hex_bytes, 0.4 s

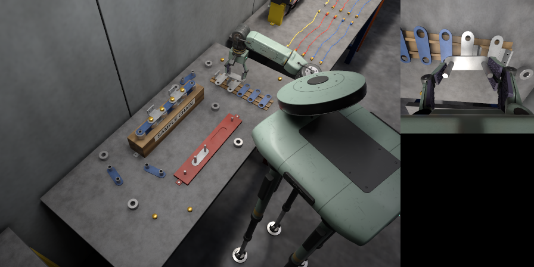R 185 1159 1214, 0 100 1, -85 0 52, 84. Base. Camera 1259, 0 81 58, 100 0 0

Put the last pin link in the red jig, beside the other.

C946E38168047F5308603800800800
